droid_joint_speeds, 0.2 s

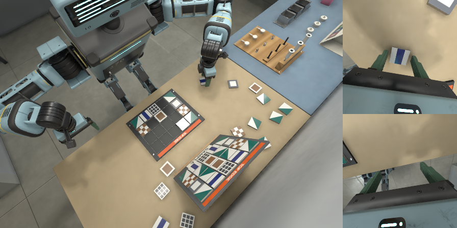R joints 138 86 -88 135 -77 101 -130, 349 -371 89, 0 0 -100, -1 -100 0, 105. L joints 126 56 -91 118 92 -91 121, 462 255 21, 0 0 -100, 86 -51 0, 62. Torso joints 304. Base. Camera 800 -210 774, -36 24 -90, 65 75 -7

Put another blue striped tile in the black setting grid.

[0.00, 0.00, 0.00, 0.00, 0.00, 0.00, 0.00, 0.05, -0.02, 0.00, -0.01, -0.01, -0.03, 0.02, -0.01, 0.44, 0.000, 0.000, 0.000, 0.00]
